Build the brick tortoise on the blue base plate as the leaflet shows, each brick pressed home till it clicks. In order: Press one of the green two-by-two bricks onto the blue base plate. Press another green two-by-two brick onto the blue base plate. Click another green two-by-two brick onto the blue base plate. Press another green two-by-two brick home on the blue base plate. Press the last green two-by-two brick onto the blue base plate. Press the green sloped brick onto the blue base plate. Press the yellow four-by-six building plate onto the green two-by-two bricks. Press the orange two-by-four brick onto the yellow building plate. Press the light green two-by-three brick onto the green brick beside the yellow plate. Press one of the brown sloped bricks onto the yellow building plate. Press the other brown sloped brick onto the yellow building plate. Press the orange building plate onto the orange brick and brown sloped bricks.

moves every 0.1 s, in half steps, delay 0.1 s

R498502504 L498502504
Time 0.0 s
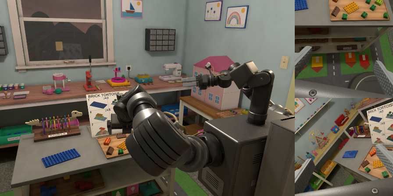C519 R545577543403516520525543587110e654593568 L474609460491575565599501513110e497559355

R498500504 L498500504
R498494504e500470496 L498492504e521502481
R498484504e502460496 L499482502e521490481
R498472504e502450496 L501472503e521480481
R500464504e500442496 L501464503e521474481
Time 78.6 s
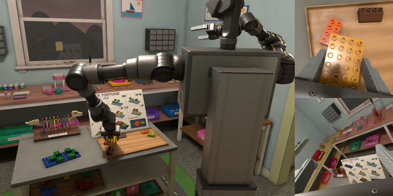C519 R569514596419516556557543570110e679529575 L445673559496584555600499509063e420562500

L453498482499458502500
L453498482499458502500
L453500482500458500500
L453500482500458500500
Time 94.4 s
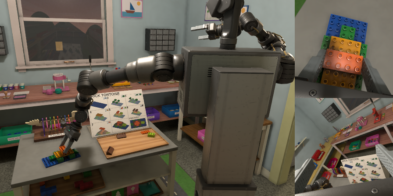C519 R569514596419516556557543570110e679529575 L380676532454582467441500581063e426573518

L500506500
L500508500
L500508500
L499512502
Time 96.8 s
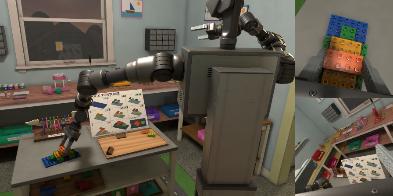C519 R569514596419516556557543570110e679529575 L380676532454582467441500581063e426573518

hold
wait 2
L499504502
L499504502500502500500
L499504502
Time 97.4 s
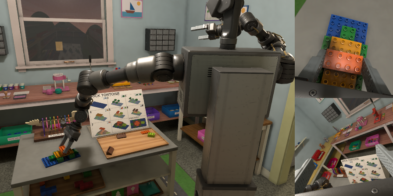C519 R569514596419516556557543570110e679529575 L379676533454582467441500581063e426574518

L500506500
L500508500
L500510500
L500512500
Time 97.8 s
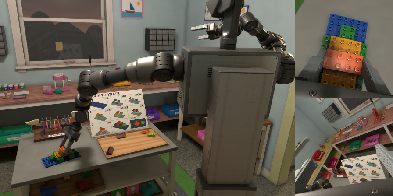C519 R569514596419516556557543570110e679529575 L379676533454582467442500581063e426574518

L499516502501500498500
L499524502500500496500
L499530502501500494500
L500532504
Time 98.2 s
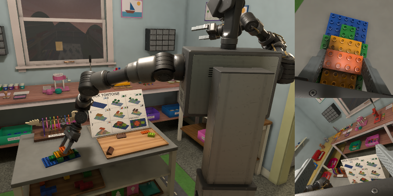C519 R570514596419516556557543570110e679529575 L379677533454582467442500581063e427575519

L500536504
L500536504503500493500
hold
hold
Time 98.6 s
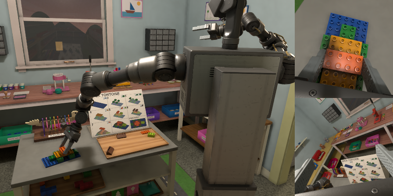C519 R571514595419516556557543570110e679529575 L379677533453582466441500581063e428576520

hold
hold
L499520502502500496500
L500508500500500500511
L500504500
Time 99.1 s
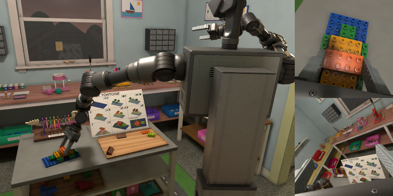C519 R570514596419516556557543570110e679529575 L380677533454582467442500581063e427576519

hold
L501498498
L503496499
L501488498
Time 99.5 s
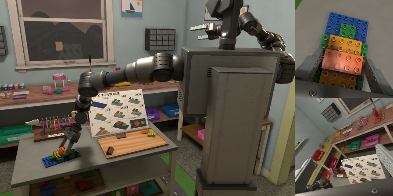C519 R569514596419516556557543570110e679529575 L379678533454582466441500581074e427575519

L502476501500502500470
L516458509501504498500
L539448521502508496500
L570456535505514493500
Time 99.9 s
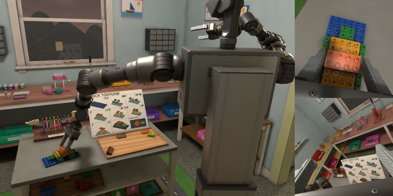C519 R569514596419516556557543570110e679529575 L382671534454583468443500582050e424569515

L594474545506518492500
L606492553507522490500
L608502556505522489500
L608506556505522489500e509504530
